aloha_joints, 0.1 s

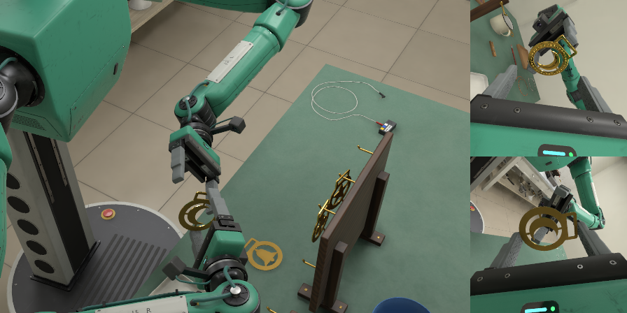R joints 61 59 -66 93 -22 94 -159, 479 -243 257, -56 82 -13, 25 32 92, 87. L joints 82 17 -108 122 -33 -43 -12, 439 -191 248, 38 -93 1, -48 -19 85, 95. Torso joints 617. Camera 746 -827 1064, -24 65 -72, 94 33 0
[1.434, 0.298, -1.889, 2.136, -0.577, -0.742, -0.201, 0.87, 1.060, 1.038, -1.152, 1.629, -0.384, 1.634, -2.771, 0.79, 0.617]

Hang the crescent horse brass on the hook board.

[1.436, 0.270, -1.874, 2.082, -0.584, -0.709, -0.169, 0.85, 1.062, 1.038, -1.151, 1.629, -0.382, 1.635, -2.769, 0.69, 0.615]
